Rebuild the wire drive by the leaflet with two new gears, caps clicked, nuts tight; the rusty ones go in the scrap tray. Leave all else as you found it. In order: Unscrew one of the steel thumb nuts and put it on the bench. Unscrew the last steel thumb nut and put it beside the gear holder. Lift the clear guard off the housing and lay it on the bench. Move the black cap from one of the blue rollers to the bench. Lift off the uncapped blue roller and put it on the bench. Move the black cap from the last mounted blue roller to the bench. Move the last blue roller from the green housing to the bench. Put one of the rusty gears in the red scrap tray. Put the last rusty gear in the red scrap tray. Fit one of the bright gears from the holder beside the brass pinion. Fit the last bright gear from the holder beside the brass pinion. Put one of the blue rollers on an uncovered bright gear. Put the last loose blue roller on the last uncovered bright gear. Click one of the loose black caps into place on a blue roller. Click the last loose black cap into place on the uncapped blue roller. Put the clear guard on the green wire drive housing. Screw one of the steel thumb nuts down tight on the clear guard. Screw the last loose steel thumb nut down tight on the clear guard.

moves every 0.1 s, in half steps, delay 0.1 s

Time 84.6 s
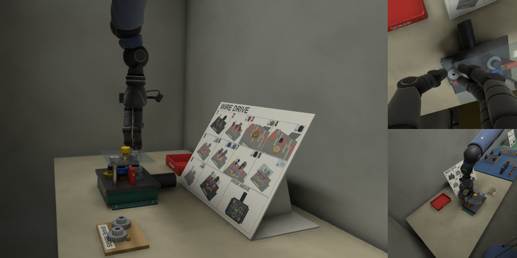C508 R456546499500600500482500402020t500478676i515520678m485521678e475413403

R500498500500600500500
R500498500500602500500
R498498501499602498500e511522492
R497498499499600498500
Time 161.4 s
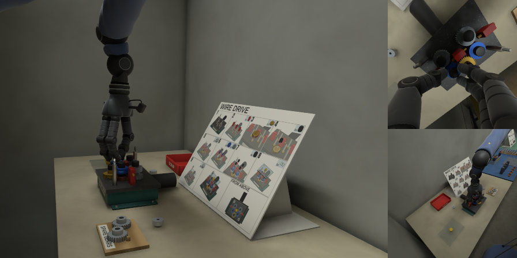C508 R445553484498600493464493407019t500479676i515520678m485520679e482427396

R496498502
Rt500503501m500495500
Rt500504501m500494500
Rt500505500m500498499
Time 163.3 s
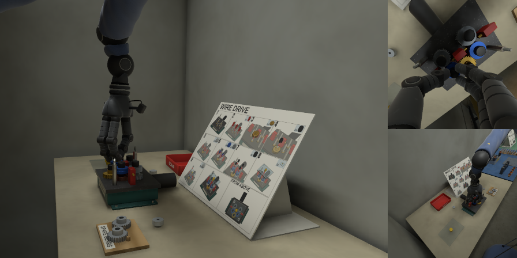C508 R445552485497600493464493407006t500486675i515514677m485514678e481426396

R497464506t500523488i500486494m500481491e489476492
R496454518t500521490i500487495m500482492
R496452548e486470530
R497460576e472446562
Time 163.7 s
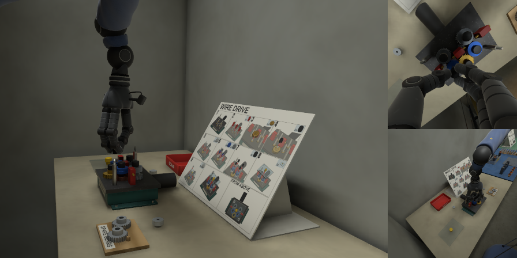C508 R445544487498600494464493407005t500487675i515514677m485515678e478420398

R498482594e473456585
R498502598e485488592
R499530596t500522489i500486494m500480491e500522593
R499548587t500524487i500484493m500478490e506538588
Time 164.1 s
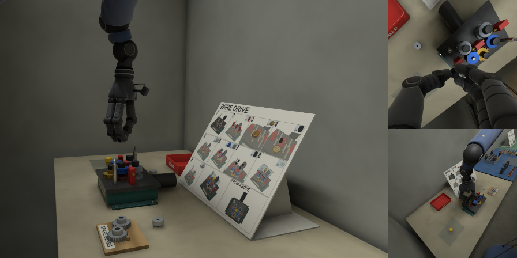C508 R445542507497600493464492407005t500487675i515514677m485515678e474415419

R497568572e510550578
R497580558e513560568
R497590540e517566554
R496590527
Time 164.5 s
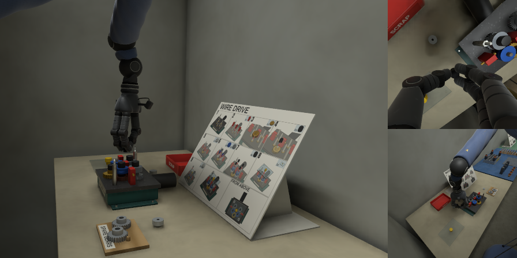C508 R446557521497600493464492407005t500487675i515514677m485515678e476426435

R498576513e525572521
R496558505e523564508
R497538499e514542501
R497526499e508524502
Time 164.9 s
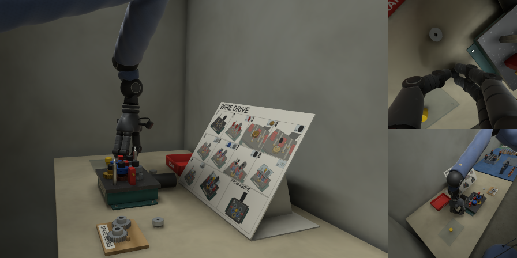C508 R446572524497600493464493407005t500487675i515514677m485515678e480438439

Re504512500
R498502501
hold
hold
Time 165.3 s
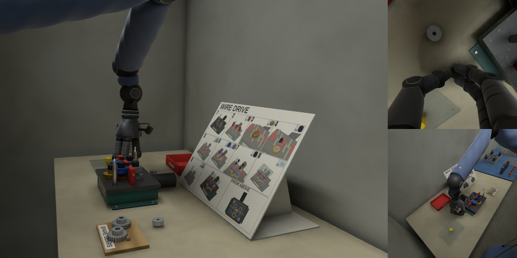C508 R446574524498600494464493407005t500487675i515514677m485515678e480439439

Rt500512495i500491497m500488496
Rt500499500i500499500m500499500
Rt500498500i500501500m500501500
Rt500498500i500503500m500502500
Rt500497500i500504500m500503500
Rt500493500i500506500m500505499
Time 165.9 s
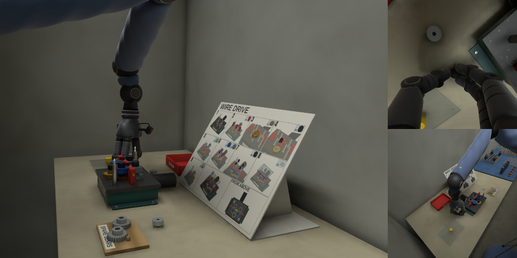C508 R446574523498600494464493407010t500485675i515517677m485518679e480439439

Rt500491501i500507500m500506499
Rt500490503i500506501
Rt500490503i500502501m500502500
Rt500490504i500499501
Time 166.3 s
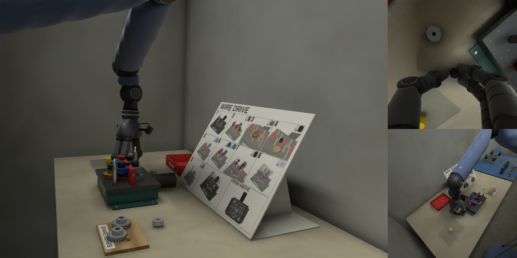C508 R446574523498600494464493407021t500480675i515524678m485523678e480439439

R496492502t500490503m500499500
R496476502t500490503i500499500
R497450499500498500500t500501500i500499499m500500501
R499422494t500511497i500495498m500496499
